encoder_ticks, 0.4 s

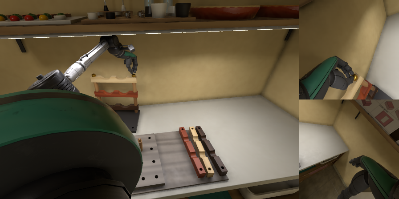R joints 73 28 -42 112 48 -116 54, 464 -92 423, 0 0 -100, 100 0 0, 96, tips 15 -12 123, 21 106 124, 4 106 125, -13 107 122, -28 104 102. L joints -7 79 31 62 76 -61 -10, 405 756 312, 11 5 -99, -90 -43 -12, 0, tips 15 -40 123, 23 -55 124, 6 -54 124, -10 -40 66, -21 -39 59. Torso joints 388. Base. Head 56 33. Camera 58 74 617, 47 69 -55, 82 -57 -1
2876,2363,1570,3326,2591,733,2658,96,15,-12,123,21,106,124,4,106,125,-13,107,122,-28,104,102,1968,2952,2399,2753,2917,1354,1937,0,15,-40,123,23,-55,124,6,-54,124,-10,-40,66,-21,-39,59,388,0,0,2048,2680,2419

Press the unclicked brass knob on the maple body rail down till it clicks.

2879,2359,1566,3321,2589,733,2659,96,15,-12,123,21,106,124,4,106,125,-13,107,122,-28,104,102,1994,3011,2247,2697,3029,1405,1922,4,15,-38,123,23,-57,125,6,-56,125,-10,-40,67,-22,-39,60,388,0,0,2048,2679,2419
